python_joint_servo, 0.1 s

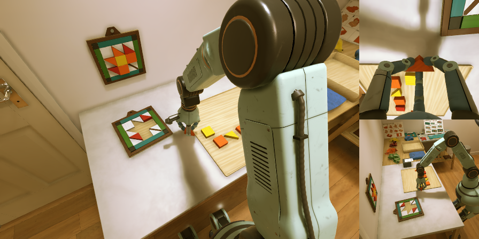R joints 5 20 112 0 38 21, 425 -44 69, 0 -1 -100, 90 -44 0, 22, tips 0 -19 146, 17 9 146, -17 10 146. Torso joints 221. Base. Camera 45 177 664, 58 -27 -77, -43 -90 0
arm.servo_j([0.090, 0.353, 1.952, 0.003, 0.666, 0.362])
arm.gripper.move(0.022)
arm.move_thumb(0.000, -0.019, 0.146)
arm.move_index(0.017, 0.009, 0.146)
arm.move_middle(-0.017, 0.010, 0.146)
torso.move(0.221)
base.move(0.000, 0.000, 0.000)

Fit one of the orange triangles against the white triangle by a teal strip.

arm.servo_j([-0.013, 0.431, 1.804, -0.012, 0.731, 0.258])
arm.gripper.move(0.008)
arm.move_thumb(0.000, 0.003, 0.134)
arm.move_index(-0.010, -0.006, 0.127)
arm.move_middle(0.011, -0.007, 0.126)
